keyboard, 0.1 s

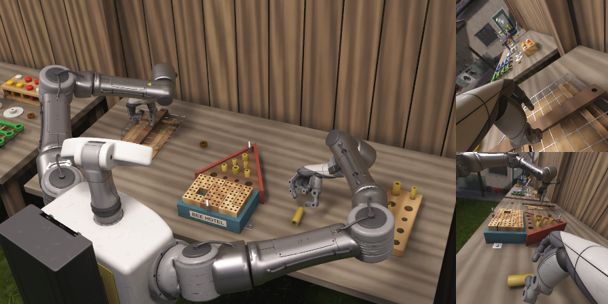R 164 1133 1266, -33 90 -28, -65 -1 76, 18, tips 16 26 122, 18 74 123, 7 47 80, -11 43 71. L -348 1117 1697, 0 100 0, 95 0 -32, 25, tips 14 -22 134, 17 -79 136, 6 -47 80, -11 -44 71. Base. Camera 1188, -3 60 80, 100 4 0

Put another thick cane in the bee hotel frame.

R> d1 f2 w1 k1 q4 z3
